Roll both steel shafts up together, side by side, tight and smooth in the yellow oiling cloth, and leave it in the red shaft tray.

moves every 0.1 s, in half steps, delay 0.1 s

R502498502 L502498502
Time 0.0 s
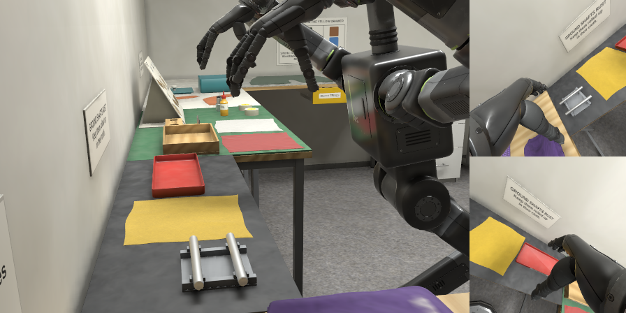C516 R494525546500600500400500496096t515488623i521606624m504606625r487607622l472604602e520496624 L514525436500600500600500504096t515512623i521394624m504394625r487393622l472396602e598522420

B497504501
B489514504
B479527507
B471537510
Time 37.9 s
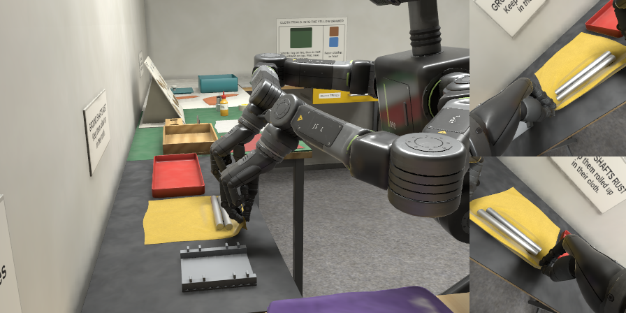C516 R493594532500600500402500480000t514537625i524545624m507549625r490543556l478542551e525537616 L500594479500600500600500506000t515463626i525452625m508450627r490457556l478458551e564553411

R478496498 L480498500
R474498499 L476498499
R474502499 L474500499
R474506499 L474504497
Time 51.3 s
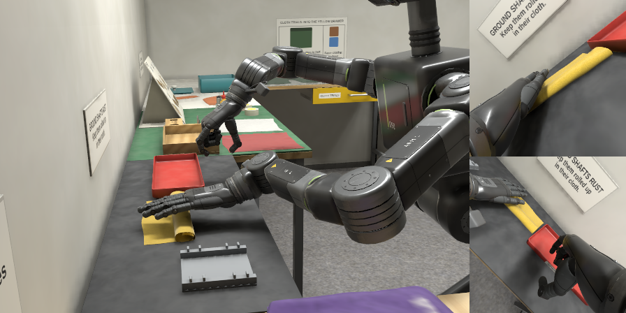C516 R487584558500600500408500462036t515512612i515582613m506543574r490540566l479539560e540533642 L472610495457590494589544511031t556397575i526356597m504345600r483356598l460377585e551571430

Lt501500499
L504500500t500500499
hold
Lt499499500
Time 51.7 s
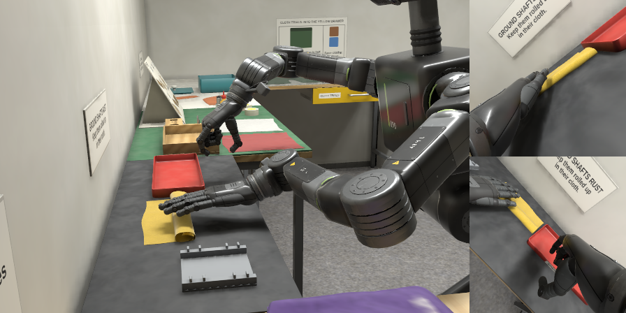C516 R487583558500600500408500462036t515512612i515582613m506543574r490540566l479539560e540533642 L480610496457590494589544511031t557397574i526356597m504345600r483356598l460377585e553572428

hold
hold
R504496498
hold
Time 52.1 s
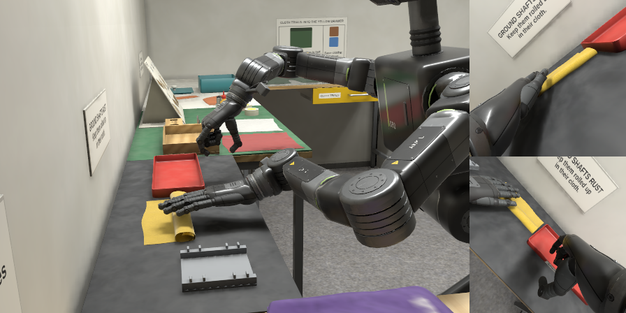C516 R487583558500600500408500462036t515512612i515582613m506543574r490540566l479539560e540532642 L480610496457590494589544511030t556396574i526356597m504345600r483356598l460377585e553572428

hold
hold
L496498498
L492502495
L492522495
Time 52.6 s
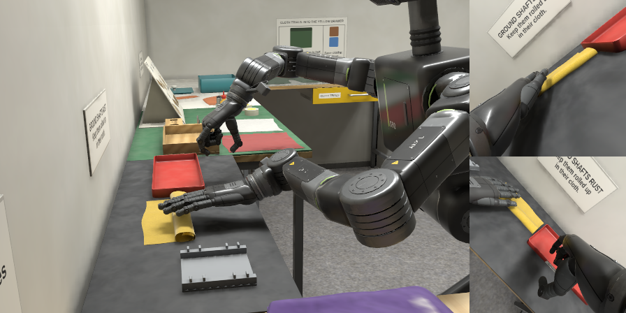C516 R488583558500600500408500462036t515512612i515582613m506543574r490540566l479539560e540532641 L480610496457590494589544511030t556396574i526356597m504345600r483356598l460377585e553572428

L496540498
L490530499
L478508498
L464500494e487492509
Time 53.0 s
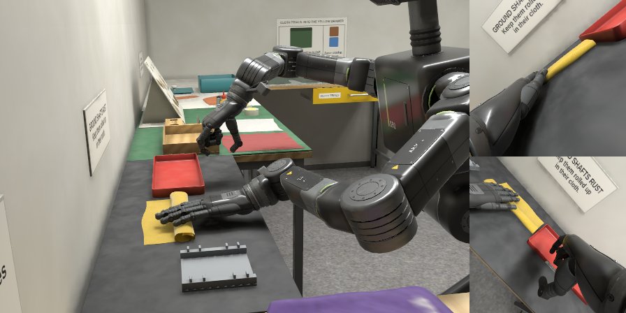C516 R488583558500600500408500462036t515512612i515582613m506543574r490540566l479539560e540532641 L478615496456590495589544511029t555395573i526356597m504345600r483356598l460377585e554574428

L452500493t501501502e483488512
L449500492e482490516
L449500492t501502502e482494516
L449502492t500502503e482494518
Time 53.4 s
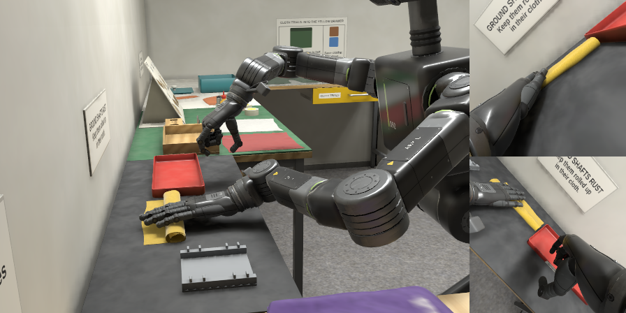C516 R487583558500600500408500462036t515512612i515582613m506543574r490540566l479539560e540532641 L469615494456590495589544511029t555395573i526356597m504345600r483356598l460377585e551572431

L450498495t501502503
L468480495t500501503
L494464499
L540466504t499500500
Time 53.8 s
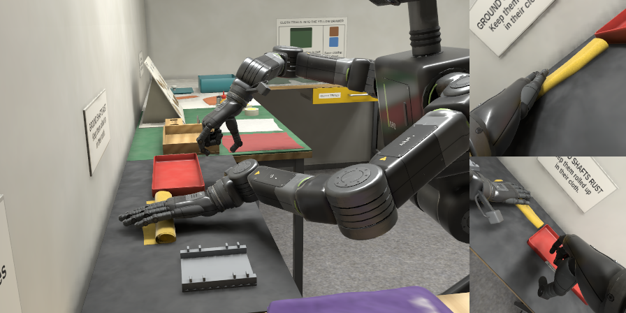C516 R487583558500600500408500462036t515512612i515582613m506543574r490540566l479539560e540533641 L460614493457590495589544511031t556397576i526356597m504345600r483356598l460377585e548571433

L575486510t500499499e519500476
L564520507
L526540503t500499499
L492532497
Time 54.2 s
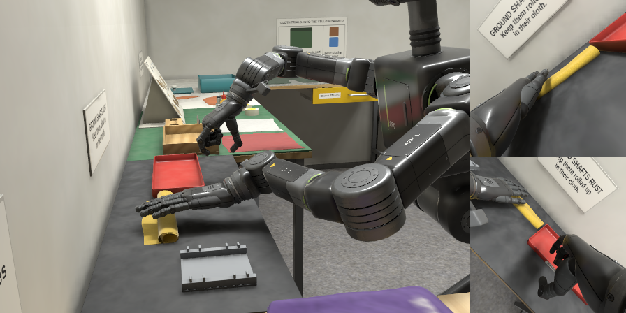C516 R488583558500600500408500462036t515512612i515582613m506543574r490540566l479539560e540532642 L470611495456590494589544511031t556397575i526356597m504345600r483356598l460377585e550571430

L476508497t500500499
L460500494t501501501
L447500492e480490520
L439500491t501501502e477488524
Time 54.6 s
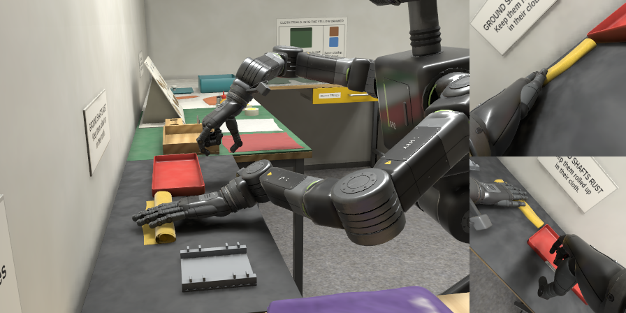C516 R488583558500600500408500462036t515512612i515582613m506543574r490540566l479539560e540533641 L465615494456590495589544511030t555395573i526356597m504345600r483356598l460377585e550573432

R498498498 L443498492e479490524
R487500489 L464482494t501502503e485486512
R474504475498500500500 L488462497t502502502
R459506455496502500500 L507452495500500500500
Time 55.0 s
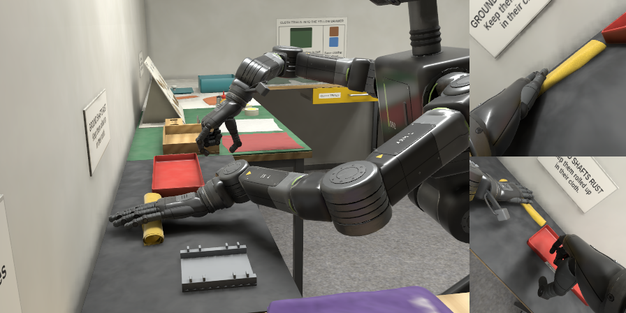C516 R486583557500600500408500462036t515512612i515582613m506543574r490540566l479539560e539533641 L454614493457590495589544511030t556396575i526356597m504345600r483356598l460377585e546570435

R446506444494504499500 L517452488500502498500t499499499
R440508437494502497500 L522454478503504490500
R438510437494502497500e461506431 L521452474506508483500
R436510437494502499500e463506428 L519454474509512477500t501500500
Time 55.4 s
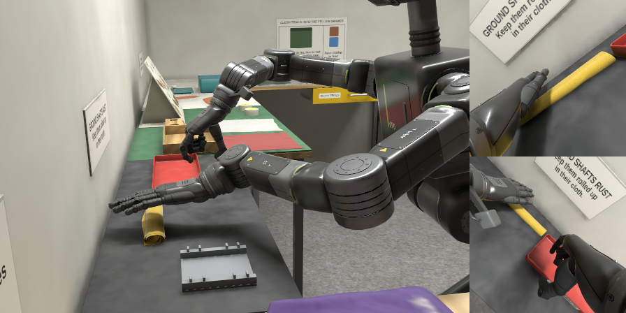C516 R476585547502600496407501463036t515512612i515582613m506543574r490540566l479539560e531534630 L457605490459591496591541510031t556396575i526356597m504345600r483356598l460377585e547565431

R438510439494504499500 L517460476509516471500
R438512441494504499500 L514464477509516469500t499500500
R438510441492504499500 L512464477509516471500t497499500
R436510439492502499500 L514466477509516471500
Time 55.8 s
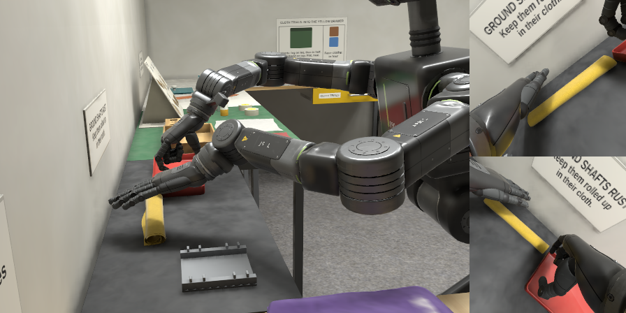C516 R463588534504600492406501465036t515512612i515582613m506543574r490540566l479539560e524536615 L461597486477597505597523503031t557397574i526356597m504345600r483356598l460377585e549556425

R440510441494502499500 L514466477511514471500t499499500e503464490
R451506451494502501500 L512470483509512477500
R465506466 L509478489506510483500
R482502484498502502500 L506490497
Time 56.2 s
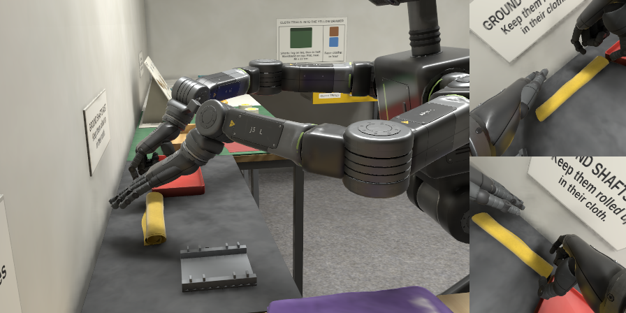C516 R451590521505599488406501466036t515512612i515582613m506543574r490540566l479539560e521540598 L464591481497599512600504494030t556396574i526356597m504345600r483356598l460377585e551550422

Lt501500500
Lt499500500
hold
hold
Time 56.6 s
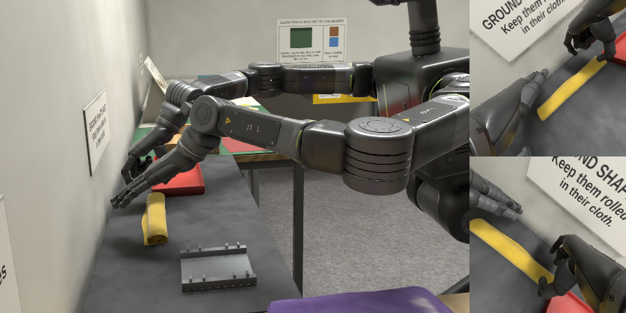C516 R448591519505599487406500467036t515512612i515582613m506543574r490540566l479539560e520540595 L464590481501599514600500491030t556396574i526356597m504345600r483356598l460377585e550549423

hold
hold
R500498504 L502498504
hold
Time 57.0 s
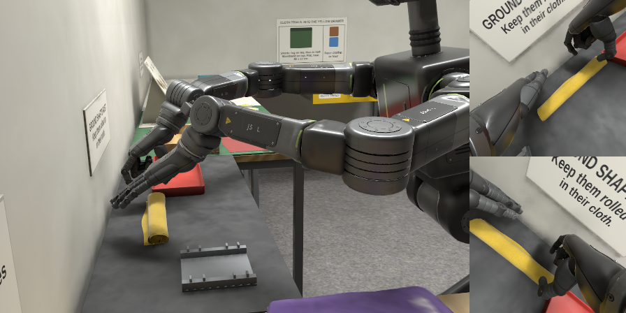C516 R448591519505599487406500467036t515512612i515582613m506543574r490540566l479539560e520540595 L464590480501599514600500491030t555396574i526356597m504345600r483356598l460377585e550549423

hold
hold
hold
hold
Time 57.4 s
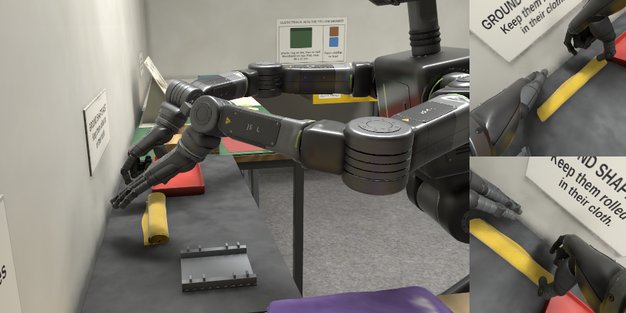C516 R448591519505599487406500467036t515512612i515582613m506543574r490540566l479539560e520541595 L464590481501599514600500492030t555396574i526356597m504345600r483356598l460377585e550549423

hold
hold
hold
hold
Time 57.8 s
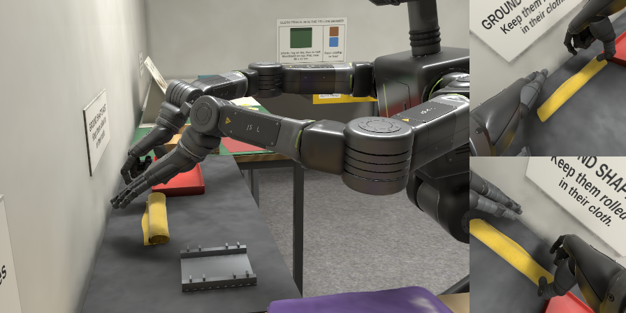C516 R448591519505599487406500467036t515512612i515582613m506543574r490540566l479539560e520541595 L464590481501599514600500492030t555396574i526356597m504345600r483356598l460377585e550549423

hold
hold
hold
hold
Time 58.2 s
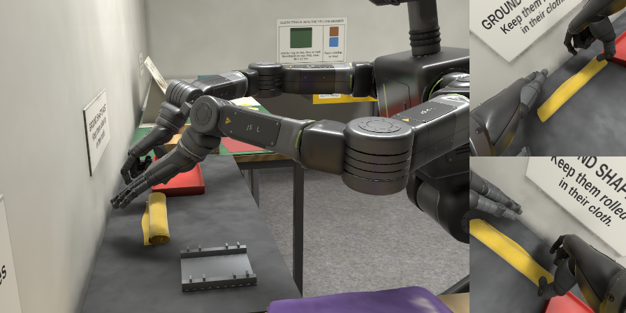C516 R448591519505599487406500467036t515512612i515582613m506543574r490540566l479539560e520541595 L464590481501599514600500492030t555396574i526356597m504345600r483356598l460377585e550549423

hold
hold
hold
Lt501500500m500499499
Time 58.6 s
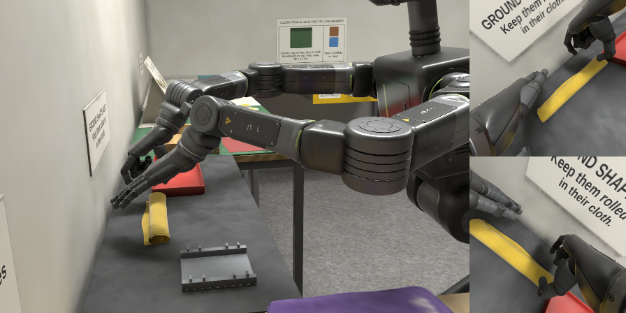C516 R448591519505599487406500467036t515512612i515582613m506543574r490540566l479539560e520541595 L464590481501599514600500492030t555396574i526356597m504345600r483356598l460377585e550549423

Lt513510506i498505506m500507507r500502502
Lt523536522i494517516m499552526r500523516l501509509
Lt511565540i491529522m500595508r504574517l507546519
Lt474585543i491531519m502595465r507596481l516577498
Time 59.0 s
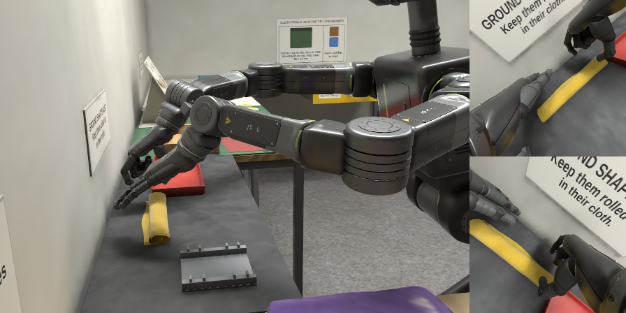C516 R448591519505599487406500467036t515512612i515582613m506543574r490540566l479539560e520541595 L464590481501599514600500492031t569408583i524363604m504361616r483363604l460379587e550549423

Lt445580528m503553448r506570453l516567467
Li498510504m502515466r504527455l520531460
Lt474526498l508505478
Lt486510497r500501494l502501492
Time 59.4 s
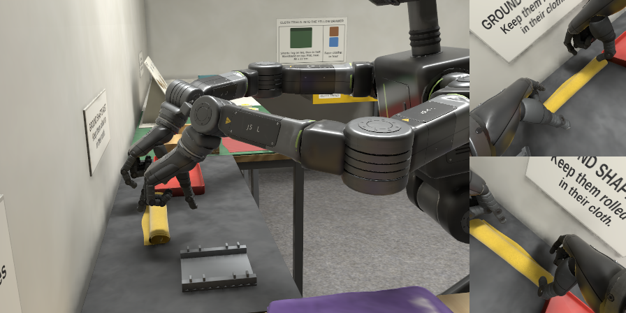C516 R448591519505599487406500467036t515512612i515582613m506543574r490540566l479539560e520541595 L464590481501599514600500492063t529503626i515393623m506456577r490459573l478460569e550549423

Lr500500497l500500496
Ll500499497
Lr500500499l500500499
Ll500500499
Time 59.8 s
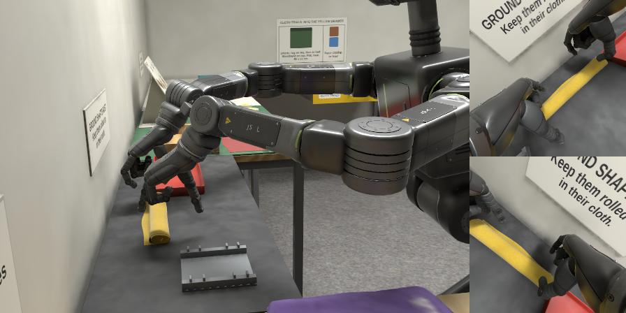C516 R448591519505599487406500467036t515512612i515582613m506543574r490540566l479539560e520541595 L464590481501599514600500492072t515512623i515395624m506457575r490460566l479461560e550549423

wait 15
R504496500 L498496502t500495501i500504501
R506496499 L494498503t500487502i500513502
R511498495 L487498507t500485501i500517497
R511498495 L485500508t500486495i500514494
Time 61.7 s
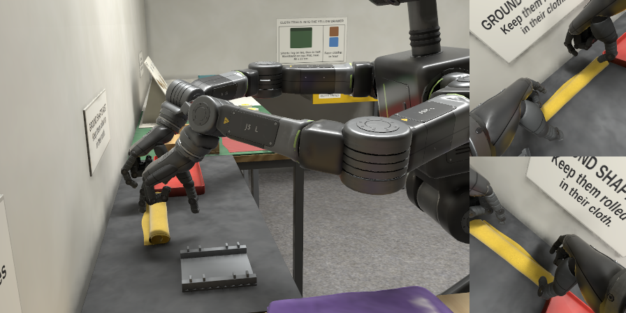C516 R448591519505599487406500467036t515512612i515582613m506543574r490540566l479539560e520540595 L463590481501599514600500492058t515504624i515404625m506457575r490460566l479461560e550549423

R511498493 L483500508500498500500t500488488i500507493
R511496493 L483500508t500496493i500504492
R513498493500498500500 L481500508t500498495i500503494
R513498493 L483500508t500496497i500503498
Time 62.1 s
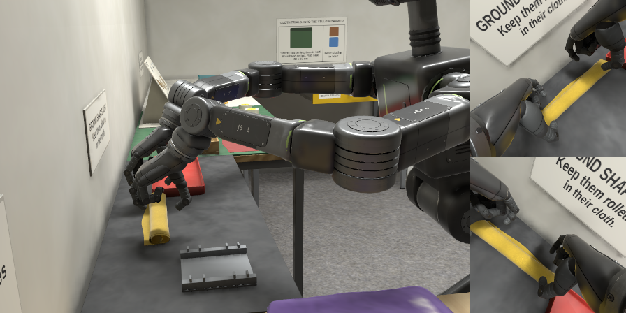C516 R450591517505599487406500467036t515512612i515582613m506543574r490540566l479539560e520540595 L459591482501599514600500492039t515490616i515417615m506457575r490460566l479461560e547549426

R511498495 L487502507t500498497i500500499
R508500497 L489502505
R504502500 L496502504
R502504500 L500504502
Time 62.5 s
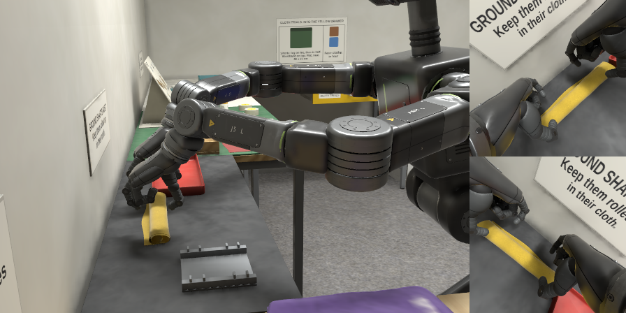C516 R452591516505599487406500466036t515512612i515582613m506543574r490540566l479539560e520540595 L456592483501599514600500492036t515488613i515418613m506457575r490460566l479461560e545550429

R502504502 L502504500
R504504500 L502504500
L502502500
R502500502 L502502502
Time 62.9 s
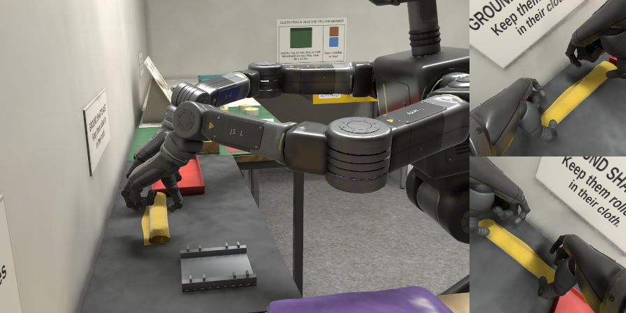C516 R452593516505599487406500466036t515512612i515582613m506543574r490540566l479539560e520541594 L456593483501599514600500492036t515488613i515418613m506457575r490460566l479461560e545550429

R502500502
hold
hold
hold
R504512502 L504510500
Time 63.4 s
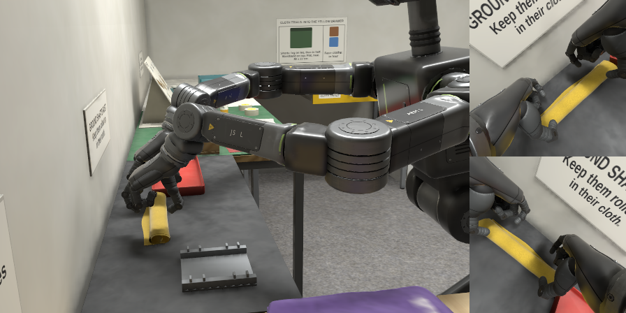C516 R452593516505599487406500466036t515512612i515582613m506543574r490540566l479539560e520541594 L456593483501599514600500492036t515488613i515418613m506457575r490460566l479461560e545551429

R504526502 L504526500
R504540502500502500500 L502538500
R502538502 L500538500500502500500
R502534502 L502532500
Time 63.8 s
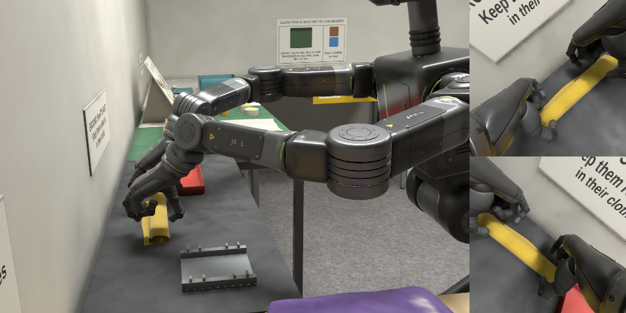C516 R452599516505599487406500467036t515512612i515582613m506543574r490540566l479539560e520543594 L456599483501599514600500492036t515488613i515418613m506457575r490460566l479461560e545553429

R502522502t501502496i501498496 L502520500t500498496i500503496
R502514500t500502500i500498500 L504514502t500498500i500503500e500502502
R504512500t500509499i501492499m500500498r500500498l500500498 L504512502t500491499i501509499m500500498r500500498l500500498
R502512502t501503496i501497496m500501500r499500500l500499500 L502510502t501497496i501503496m500500499r499500500l501500500
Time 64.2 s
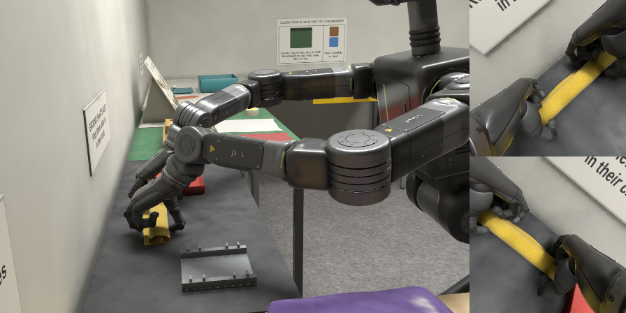C516 R452604516505599487406500467033t515513611i515580612m506543574r490540566l479539560e520546594 L456604483501599514600500491033t515487611i515420612m506457575r490460566l479461559e546555429

R502516502t501506499i501495498m500500499r500500499l500500499 L500514500t500494499i500505498m500500499r500500499l500500499
Rt501511499i502490497m500500497r500500498l500501498 L500512500t500489498i501509496m500500497r500500497l500499498
Rt500499499i500502499m500500502r500500501l500500501 Lt502484494i503514493m500500497l501500497
Rt500497498i500497498 L500508500t502485494i503512493m500500497r500500497l501499497
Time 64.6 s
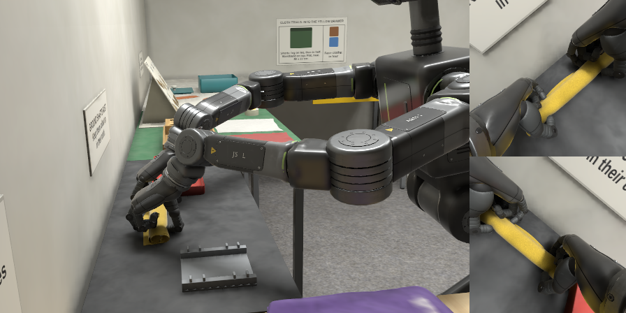C516 R452605516504599487406500467020t516522608i517570609m506544571r490540564l478540558e520547593 L457605483501599514600500491020t516478608i517430608m506456571r490460563l478460557e546556430

Rt501501499i501494500 Lt502483493i503513494m500500497r500500497
Rt500503500i500495500 Li502513496m500500497l500500498
Rt500504500i500495500 Lt500483494m500500497r500500497l500500498
Rt500503499i501496499 Lt500483494i502514495m500500497l500500498
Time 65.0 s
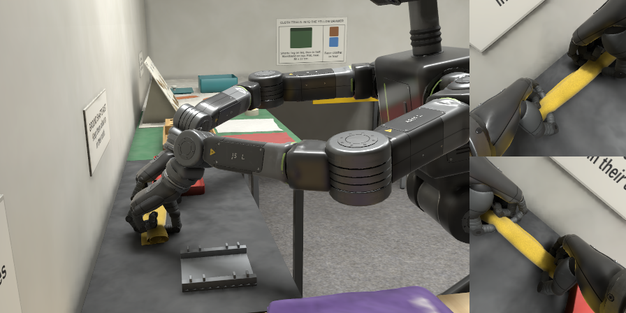C516 R452605516504599487406500467021t517520607i517569608m506543572r490540566l478539560e520547593 L456606483501599514600500492017t519476606i518431606m506456567r490460560l479460554e546556430

Rt501509497i502489496m501500500r500501498l501501498 Lt500483494i503515494m500500497r500499497l500499498
Rt501516495i503483492m500500497r500500497 Lt500483494i503516494m500499498l500499498
Rt501518494i503481491r500500497l501500497
Rm500500497r500500497l501500497 Lm500500499r500499499l500499499
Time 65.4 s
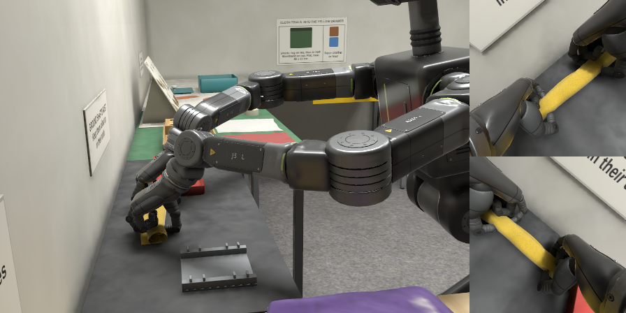C516 R452605516504599487406500467019t517522607i517567608m506544569r490540564l479540558e520547593 L456606483501599514600500492018t519476606i518431607m506455563r490459557l478459552e546556430

Rm500500497r500500497
Rm500500497r500500497l500500498 Lr499498499
Rm500500497r500500497l500500498
Rm500500497l500500498
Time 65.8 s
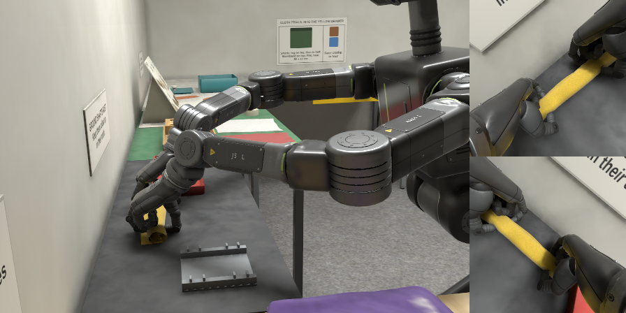C516 R452605516504599487406500467018t518523606i517567608m506544566r490540560l479539555e520547594 L456606483501599514600500492018t519476606i518431607m506455563r490458556l478458551e546556430

Rm500501498r500501497l500501498
Rl500501498
Rm500501499
Rr500501499l500501499
Rt501517494l500501499
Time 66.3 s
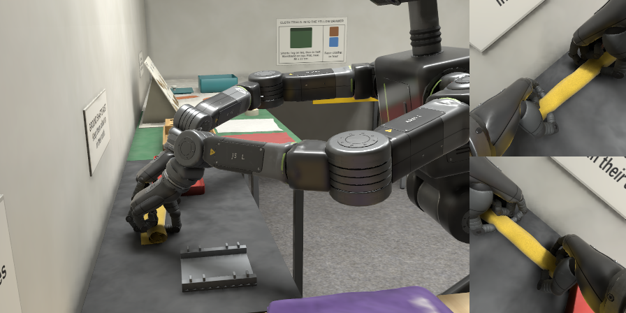C516 R452605516504599487406500467018t518523606i517567608m506545563r490541557l479541552e520547594 L456606483501599514600500492018t519476606i518431607m506455563r490457556l478458551e546556430

R502502500t500515494i503482492r499501499 L504500502t499484494i502515494
R504498500t500514495i503483493r499501499 L504496502t499485495
R504492500i503484494 L504490502i502513495
R504486502t500513496i503485494r500501499 L502484502t499486495
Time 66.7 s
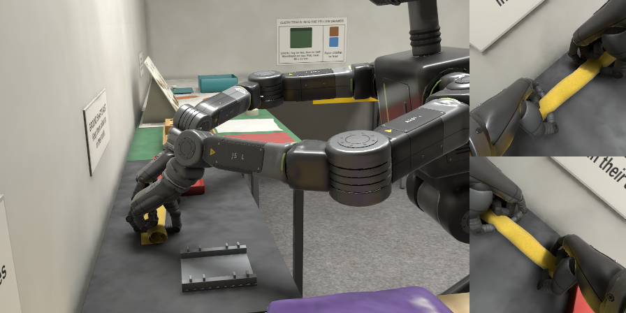C516 R452605516505599487406500467018t518523607i517567608m506545563r490542556l478542551e520547594 L456606483502599514600500492018t519476607i517431607m506455563r490457556l478458551e546556430

R502478502 L502474502
R502468500 L502468504
R504466500 L504468504t499486495
R504468500 L504468504i501512496
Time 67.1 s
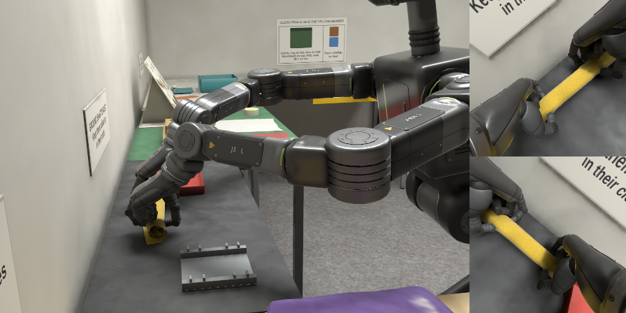C516 R452601516505599487406500467018t518523607i518568608m506545563r490543556l478542551e520545594 L456602483501599514600500492018t519476607i518431607m506455563r490457556l478458551e546554429

R502476500 L502474502t499487495
R502486502t499512495 L502484502i502512496
hold
R504496502
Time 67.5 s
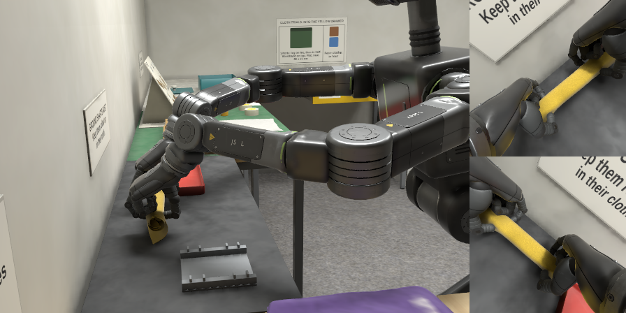C516 R452598516505599487406500467018t518523607i518568608m506545563r490543556l478542551e520543594 L456598483501599514600500492018t518476607i517431607m506455563r490457556l478458551e546553429

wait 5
R502492502 L502492504
R501486506 L501486508
R501476512 L501476514
R502470520 L500470522
